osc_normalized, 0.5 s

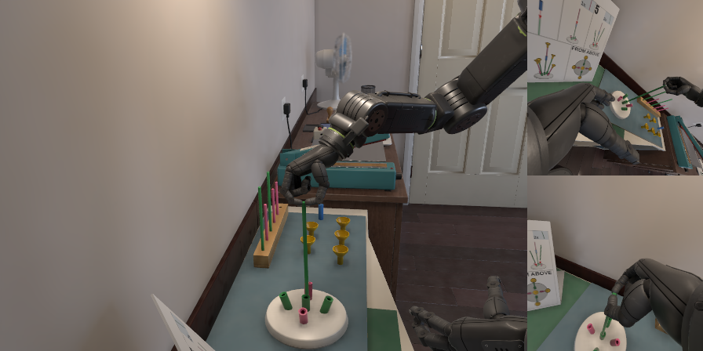R 527 -213 210, 18 47 -86, 95 -30 3, 0, tips 15 29 90, 16 45 92, 5 38 54, -9 35 48, -18 35 44. L 397 50 191, -22 -96 -15, -88 13 45, 81, tips 13 10 103, 18 -89 104, 3 -90 105, -11 -90 102, -24 -88 86. Base. Camera 678 455 533, -12 -93 -36, -99 15 -5

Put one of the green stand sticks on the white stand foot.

[-0.003, -0.003, -0.057, -0.006, -0.025, 0.000, 1.00, 0.000, 0.000, 0.000, 0.000, 0.000, 0.000, 0.000, 0.000, 0.000, 0.000, 0.000, 0.000, 0.000, 0.000, 0.000, 0.000, 0.000, 0.000, 0.000, 0.000, 0.000, -1.00, 0.000, 0.000, 0.000, 0.000, 0.000, 0.000, 0.000, 0.000, 0.000, 0.000, 0.000, 0.000, 0.000, 0.000, 0.000, 0.000, 0.000, 0.000]
